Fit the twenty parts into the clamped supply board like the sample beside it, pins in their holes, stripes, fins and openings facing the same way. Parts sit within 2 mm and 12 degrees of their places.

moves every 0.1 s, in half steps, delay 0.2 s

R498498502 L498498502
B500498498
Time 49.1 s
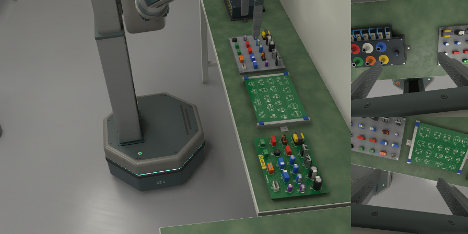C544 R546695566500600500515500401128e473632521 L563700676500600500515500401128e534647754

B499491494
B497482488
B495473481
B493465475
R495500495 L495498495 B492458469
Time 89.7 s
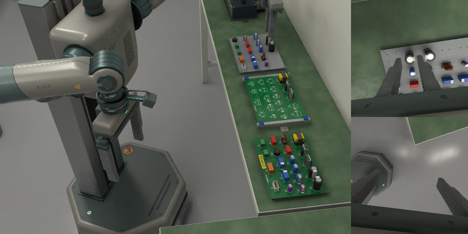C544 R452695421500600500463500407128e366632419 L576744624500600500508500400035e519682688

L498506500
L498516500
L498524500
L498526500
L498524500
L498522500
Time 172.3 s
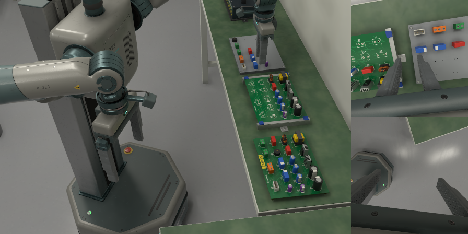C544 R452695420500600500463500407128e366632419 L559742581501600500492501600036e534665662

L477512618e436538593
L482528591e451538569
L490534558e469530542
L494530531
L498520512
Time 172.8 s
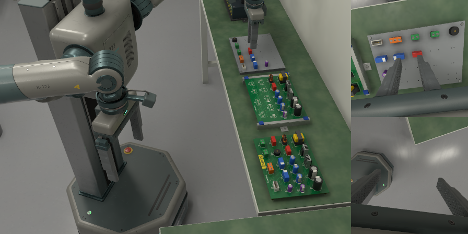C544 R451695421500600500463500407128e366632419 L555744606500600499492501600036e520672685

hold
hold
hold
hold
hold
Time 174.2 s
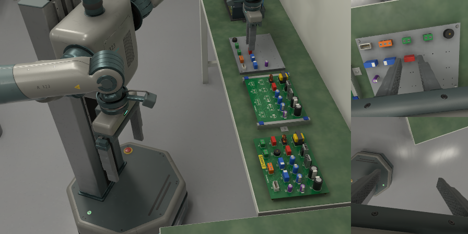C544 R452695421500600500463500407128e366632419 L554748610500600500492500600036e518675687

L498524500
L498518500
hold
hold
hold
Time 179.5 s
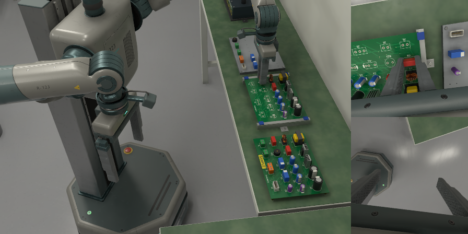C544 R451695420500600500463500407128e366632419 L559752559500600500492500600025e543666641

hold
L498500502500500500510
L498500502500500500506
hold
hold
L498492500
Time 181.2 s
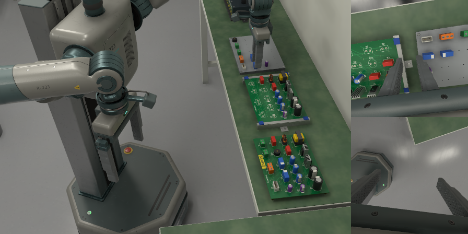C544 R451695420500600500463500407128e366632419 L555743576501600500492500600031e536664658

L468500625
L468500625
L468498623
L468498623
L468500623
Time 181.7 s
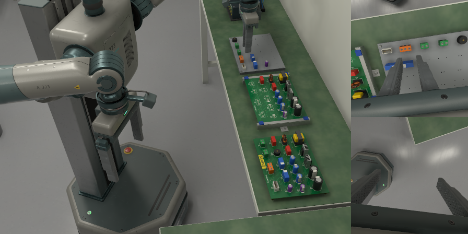C544 R452695421500600500463500407128e366632419 L548743602501600500492501600031e521670683

L470504621
L474516606
L479528584
L487534554
L492532527
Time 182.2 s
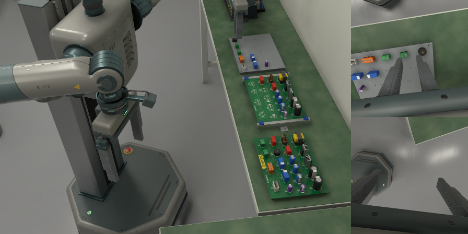C544 R452695421500600500463500407128e366632419 L542744627500600499492501600031e502683702

L495522511
hold
hold
hold
hold
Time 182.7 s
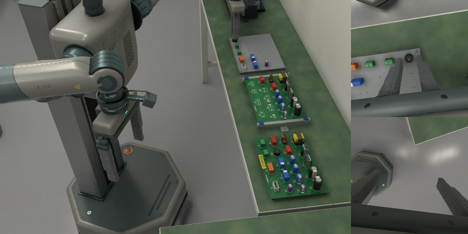C544 R452695421500600500463500407128e367632419 L541750634500600500492500600031e496688706

hold
L498498498
hold
L498498498
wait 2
L498506498
L498514498
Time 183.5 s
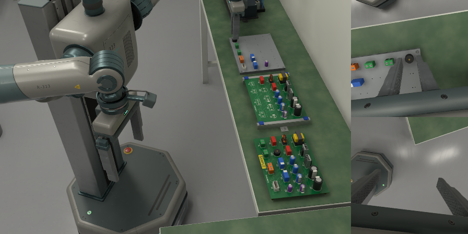C544 R452695421500600500463500407128e367632419 L541750634500600500492500600031e496688706

L498522500
L500522500
L500518500
L498512500
L498506500
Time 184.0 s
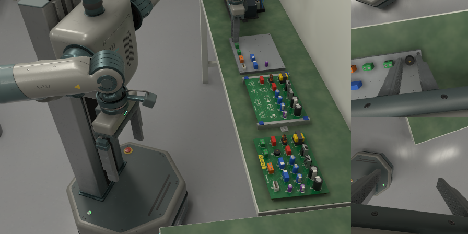C544 R452695421500600500463500407128e367632419 L541753633500600500492500600031e497688706

hold
hold
L498500500500500500469
hold
hold
hold
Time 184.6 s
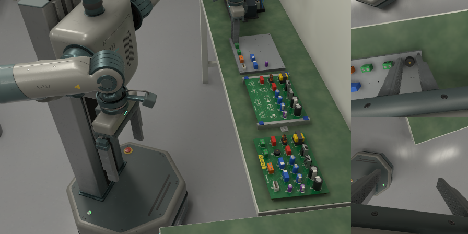C544 R452695421500600500463500407128e367632419 L541755633500600500492500600031e497689706

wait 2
L498490500
L500478498
L502456486
L505438465e533466477
L513440432e561442456
L521452400
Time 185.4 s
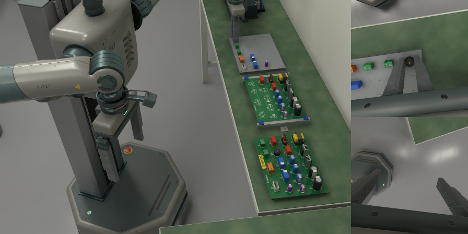C544 R452695421500600500463500407128e367632419 L541752633500600500492500600021e497688705

L524474380
L527488369
L526496365
L526498365e592448387
L526498365e583450384
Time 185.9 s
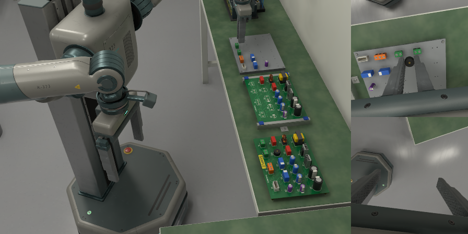C544 R452695420500600500463500407128e367632419 L545744613500600501492499600021e514675691

L526498365
L526498365
L526498365
L526498365
L526498365e551486368
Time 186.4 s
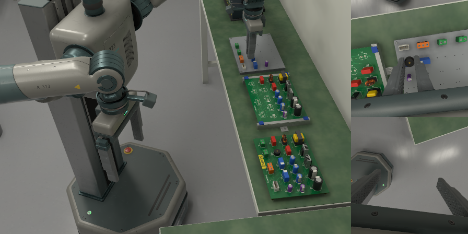C544 R452695420500600500463500407128e366632419 L552743585500600501491499600021e532665666

L527500367e543486367
L526504375
L521516398
L514526427
L507528461
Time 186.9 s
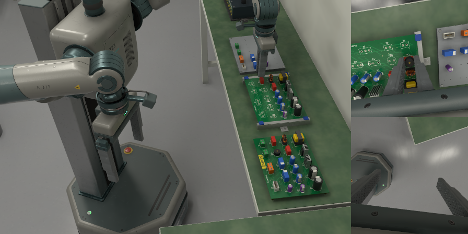C544 R452695420500600500463500407128e366632419 L557744557499600501492499600021e542661639

L504522483
hold
L500506502
hold
hold
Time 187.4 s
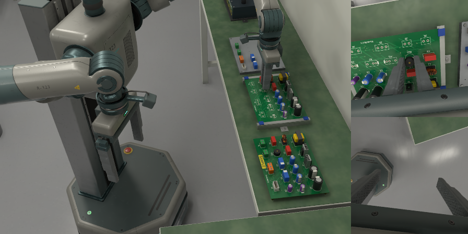C544 R451695420500600500463500407128e366632419 L559748547500600500492500600021e545664629

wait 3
L499498504
L499498506
hold
L499498504
hold
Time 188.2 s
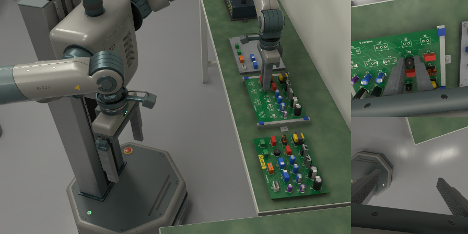C544 R451695420500600500463500407128e366632419 L560749547500600500492500600021e545664629

hold
L498502502
L498506502
L498510502
L498508502
L498506500
hold
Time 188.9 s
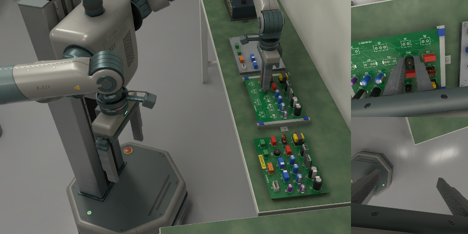C544 R451695420500600500463500407128e366632419 L560750547500600500492500600021e545665629

L498502502
L498502502
L498504502
L498506502
L498508502
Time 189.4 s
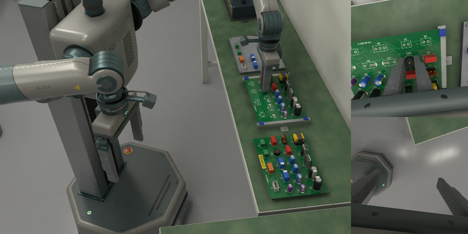C544 R451695420500600500463500407128e366632419 L559751547500600500492500600021e546665629

L498508502
hold
hold
hold
L498500502500500500510
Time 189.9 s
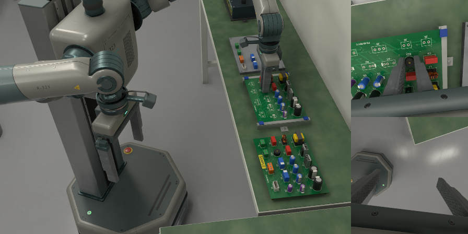C544 R451695420500600500463500407128e366632419 L559752547500600500492500600021e546666629

L498500502500500500506
hold
hold
L498494502
L498486502
L499470504
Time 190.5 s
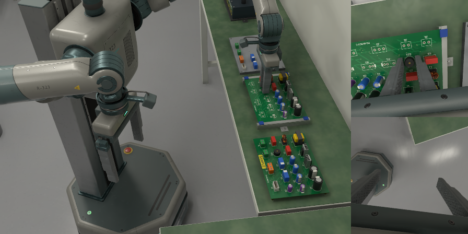C544 R452695420500600500463500407128e366632419 L559753547500600500492500600027e546666629

L499450506
L499446520
L496456543
L493474572500500500511e482488565
L491488598e476496590
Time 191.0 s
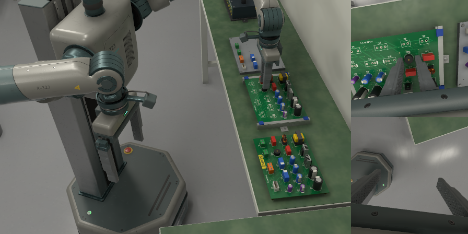C544 R452695420500600500463500407128e366632419 L559746548500600500491500600027e545663630

L491494614e470504605
L488498621e465512612
L488498623e461516612
L488500621e456518609
L490500620e452522607
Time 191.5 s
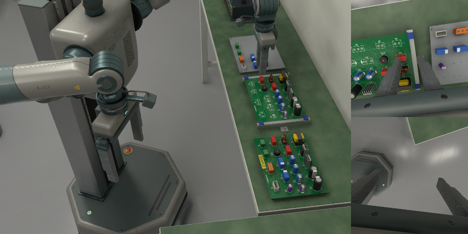C544 R452695420500600500463500407128e366632419 L558743567500600500491500600038e539662649

L488500619e447526604
L490508604e451528589
L491518580e462526566
L495524553
L496522527
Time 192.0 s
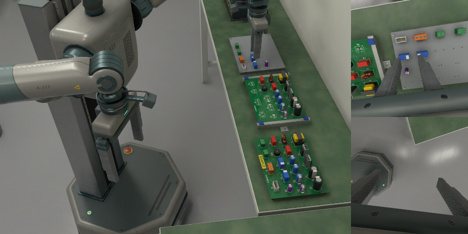C544 R452695421500600500463500407128e366632419 L556743591500600500492500600038e529667672

L497516510
L498508502500500500500
hold
hold
hold
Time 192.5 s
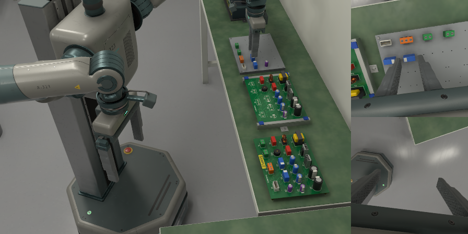C544 R452695420500600500463500407128e366632419 L555748598500600500492500600038e526670677

hold
hold
L498498500
L498498498
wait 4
L498506502
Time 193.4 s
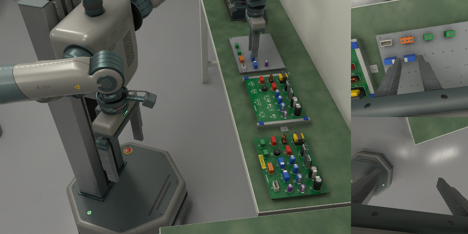C544 R452695421500600500463500407128e366632419 L555748598500600500492500600038e526670677

L498514502
L498522502
L498524502
L498524500
L498522500
L498516500
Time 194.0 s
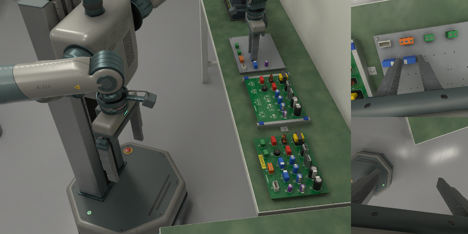C544 R452695421500600500463500407128e366632419 L555751598500600500491500600038e526672677

L498510500
L498506500
hold
hold
L498498502500500500462
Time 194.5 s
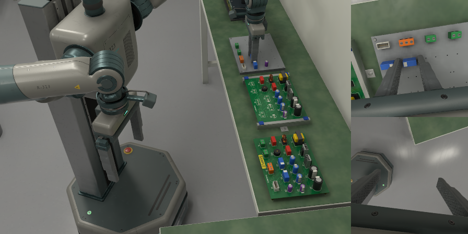C544 R452695421500600500463500407128e366632419 L555754598500600500491500600038e527673677

hold
hold
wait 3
L498490500
L498476500
L499452494
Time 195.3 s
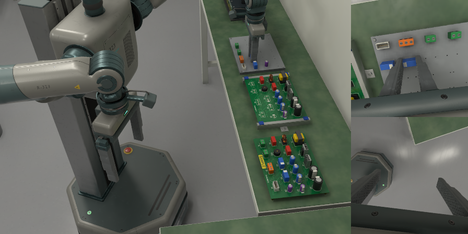C544 R452695421500600500463500407128e366632419 L555755598500600500491500600028e527673677

L500434486e502466486
L502430455
L505438421
L507460390
L511480369
